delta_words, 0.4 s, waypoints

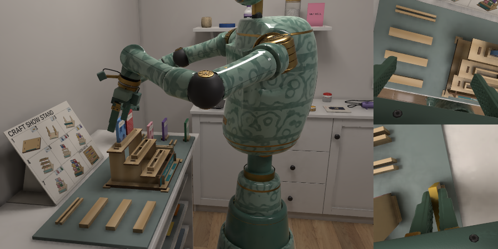R -303 529 1623, -6 95 -32, -98 0 18, 10. L -225 337 1070, -33 94 5, 16 0 99, 108. Base. Camera 636, -1 31 95, 100 2 0

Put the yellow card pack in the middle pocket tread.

R right 19 up 50 near 28 tipaway 1 close 10 L right 0
